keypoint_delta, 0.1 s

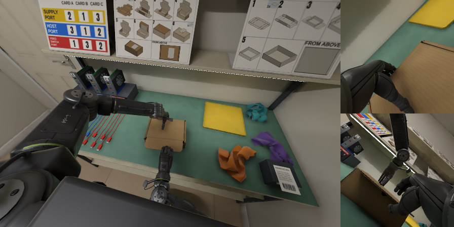R -28 601 234, 10 61 78, 7 -79 61, 32, tips 13 17 105, 18 62 105, 4 61 105, -10 62 102, -23 64 92. L -33 614 434, -1 99 -16, -28 -15 -95, 81, tips 13 14 101, 18 -90 104, 3 -89 105, -11 -91 103, -23 -87 86. Base. Head 13 50. Camera 696, 0 77 64, 100 0 0

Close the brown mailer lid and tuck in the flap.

R489504506497504497498497502t500500500m500499500l500500500 L500500500500500501500500501t500497502i500501501m500500500l500498499 B500500500 E500500
